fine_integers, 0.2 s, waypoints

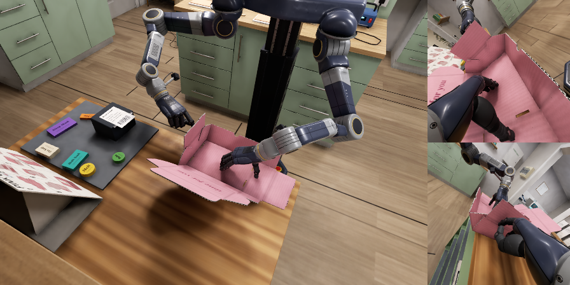R 476 -195 926, 14 30 -95, 29 90 32, 0, tips 33 78 95, 28 110 121, 6 40 64, -10 38 59, -22 37 55. L 515 65 874, 9 -3 -100, -4 100 -3, 96, tips 15 14 121, 21 -106 124, 4 -106 125, -13 -107 122, -28 -103 103. Base. Camera 1065 196 1609, -62 -27 -73, -44 90 4
47607,-19516,92554,4772,29750,4877,0,3302,7767,9459,2840,11002,12133,551,4005,6425,-973,3790,5895,-2205,3736,5460,51472,6530,87424,-672,30533,-440,9600,1502,1436,12132,2114,-10583,12417,429,-10634,12505,-1260,-10714,12155,-2764,-10336,10277,0,0,0

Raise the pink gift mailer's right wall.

48640,-17603,91330,4213,30334,3675,0,3282,7852,9472,2840,11131,12075,549,4002,6446,-973,3727,5937,-2127,3746,5540,51312,6637,85944,-462,30719,-328,9000,1106,700,12253,2106,-10547,12433,772,-9759,12716,-1341,-10632,12129,-2851,-10405,10256,-11,7,2
